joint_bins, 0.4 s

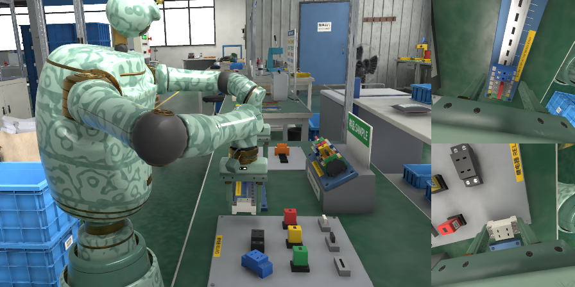R joints 92 52 -91 118 -132 102 128, 447 -219 40, 0 0 -100, -100 6 0, 57. L joints 97 20 -92 100 118 -106 24, 473 41 67, 1 0 -100, -100 1 -1, 70. Torso joints 245. Base. Camera 444 -1066 427, -7 96 -26, 100 7 -3

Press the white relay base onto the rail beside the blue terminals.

127 70 131 103 122 139 152 109 122 182 136 158 128 122 107 162 128 128 128 128
